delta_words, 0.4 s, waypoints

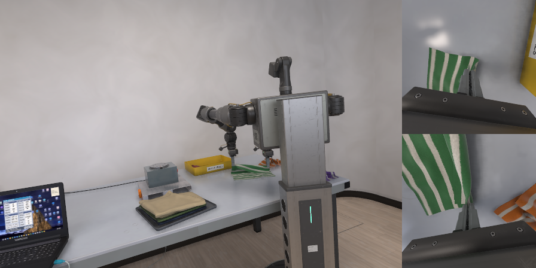R 457 500 1736, 0 100 0, 1 0 100, 2. L 195 461 1735, 0 100 0, 0 0 100, 3. Base. Camera 545, -1 12 99, 99 11 0

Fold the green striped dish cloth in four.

R right 1 down 8 near 3 tipaway 0 close 2 L left 2 down 9 near 27 tipnear 1 cw 1 open 3 B500500500
